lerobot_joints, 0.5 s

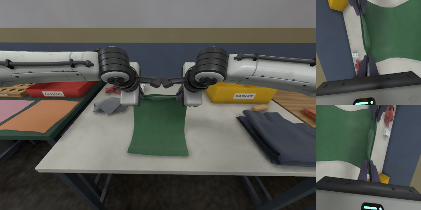R joints 104 33 -91 108 61 -77 -12, 589 -91 187, 70 7 -71, 71 0 70, 8. L joints 110 29 -99 106 64 -73 -9, 590 72 186, 70 -8 -71, -71 1 -70, 7. Torso joints 284. Base. Head 0 36. Camera 158 0 449, 81 0 -58, 0 -100 0
{"right_j1.pos": 104.2, "right_j2.pos": 33.3, "right_j3.pos": -91.4, "right_j4.pos": 108.3, "right_j5.pos": 60.7, "right_j6.pos": -77.2, "right_j7.pos": -12.5, "right_grip.pos": 6, "left_j1.pos": 110.3, "left_j2.pos": 29.4, "left_j3.pos": -98.7, "left_j4.pos": 106.2, "left_j5.pos": 64.2, "left_j6.pos": -72.7, "left_j7.pos": -9.1, "left_grip.pos": 6, "t1.pos": 283.5, "forward.pos": 0.0, "left.pos": 0.0, "turn_left.pos": 0.0, "pan.pos": 0.1, "tilt.pos": 35.6}

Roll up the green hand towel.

{"right_j1.pos": 96.9, "right_j2.pos": 30.4, "right_j3.pos": -96.6, "right_j4.pos": 98.2, "right_j5.pos": 49.7, "right_j6.pos": -66.3, "right_j7.pos": -12.8, "right_grip.pos": 6, "left_j1.pos": 102.2, "left_j2.pos": 25.9, "left_j3.pos": -103.5, "left_j4.pos": 96.0, "left_j5.pos": 52.8, "left_j6.pos": -63.1, "left_j7.pos": -8.7, "left_grip.pos": 4, "t1.pos": 282.6, "forward.pos": 0.2, "left.pos": 0.0, "turn_left.pos": 0.0, "pan.pos": 0.0, "tilt.pos": 35.6}
